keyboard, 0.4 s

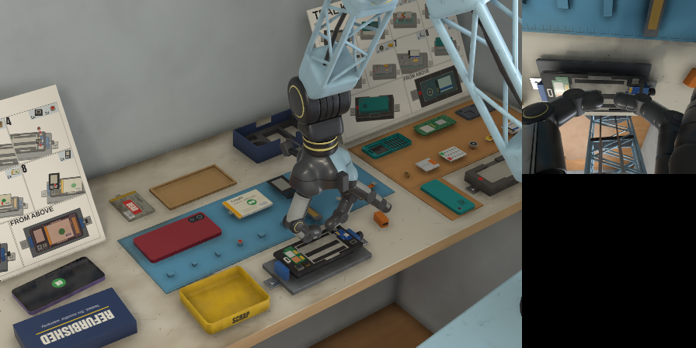R 127 966 1246, 8 100 -2, 80 -5 59, 12, tips 0 -19 158, 30 122 160, 0 16 160, -30 124 158. Camera 1872, 1 56 83, 100 -1 0

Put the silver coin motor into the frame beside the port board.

> a99 f2 w14 i1 j3 x1 index 0 1 -1 middle 0 -2 1 ring 0 2 -3
